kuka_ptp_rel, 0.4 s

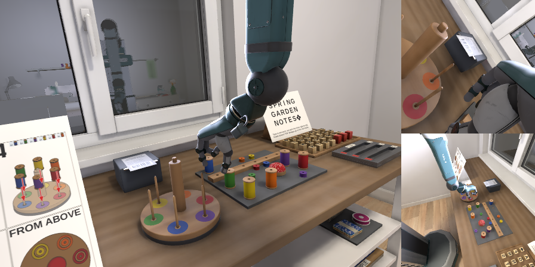R joints -17 77 100 -42 -9, 571 170 96, 17 -5 -98, 90 42 14, 25, tips 15 19 124, 16 75 125, 6 43 77. Torso joints 863. Base. Camera 97 427 323, 87 -42 -26, -45 -89 -9

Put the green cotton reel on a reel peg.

PTP_REL {A1 5.52, A2 1.13, A3 -5.48, A4 10.50, A5 7.31}
GRIP(25.0)
SET_middle({middle_x 0.0, middle_y 0.1, middle_z -2.2})
